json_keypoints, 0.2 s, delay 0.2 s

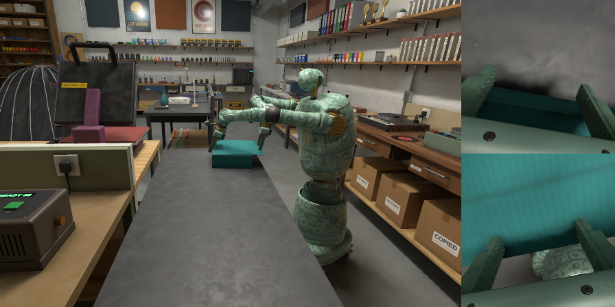R 450 34 893, 19 -3 -98, -13 -99 1, 80. L 736 -10 873, 41 -7 -91, -14 -99 1, 91. Base. Camera 798 1506 1349, -11 -94 -32, -99 11 2
{"right": {"points": [427.4, 38.2, 1011.0, 456.0, 83.9, 892.7, 443.4, -15.6, 893.7]}, "left": {"points": [686.2, -1.8, 981.8, 727.9, -64.7, 873.2, 743.2, 45.2, 872.2]}, "base": [0.0, 0.0, 0.000]}

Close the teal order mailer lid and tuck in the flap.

{"right": {"points": [421.5, 38.7, 990.5, 455.8, 84.2, 873.6, 443.8, -15.3, 874.3]}, "left": {"points": [686.3, -1.7, 982.0, 728.0, -64.5, 873.4, 743.2, 45.3, 872.3]}}
